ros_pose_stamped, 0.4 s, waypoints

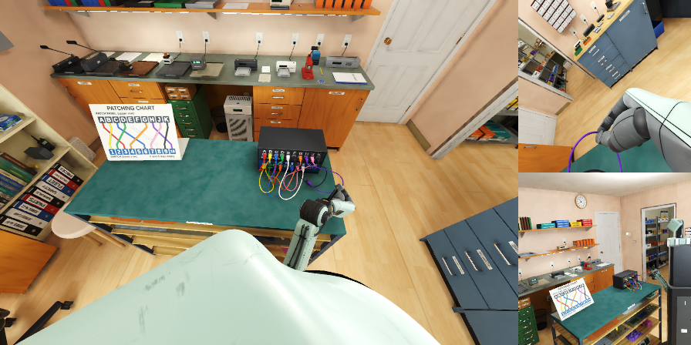R 568 223 984, 71 62 -33, 45 -77 -46, 0, tips 21 48 149, 24 62 150, 8 54 76, -14 52 68. Base. Head 59 52. Camera 69 64 1606, 32 53 -79, 86 -51 0
pose: {position: {x: 0.5677, y: 0.2232, z: 0.9836}, orientation: {x: -0.810, y: -0.086, z: -0.476, w: 0.331}}
gripper: {position: 0.0000}
thumb: {thumb_x: 0.0210, thumb_y: 0.0476, thumb_z: 0.1491}
index: {index_x: 0.0239, index_y: 0.0618, index_z: 0.1502}
middle: {middle_x: 0.0083, middle_y: 0.0540, middle_z: 0.0759}
ring: {ring_x: -0.0142, ring_y: 0.0522, ring_z: 0.0677}
base: {forward: 0.0000, left: 0.0000, turn_left: 0.000}
head: {pan: 1.030, tilt: 0.907}

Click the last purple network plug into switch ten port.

pose: {position: {x: 0.5613, y: 0.2233, z: 1.0090}, orientation: {x: -0.809, y: -0.178, z: -0.437, w: 0.350}}
thumb: {thumb_x: 0.0207, thumb_y: 0.0619, thumb_z: 0.1435}
index: {index_x: 0.0254, index_y: 0.0477, index_z: 0.1445}
middle: {middle_x: 0.0083, middle_y: 0.0538, middle_z: 0.0762}
ring: {ring_x: -0.0143, ring_y: 0.0523, ring_z: 0.0678}
head: {pan: 1.029, tilt: 0.907}
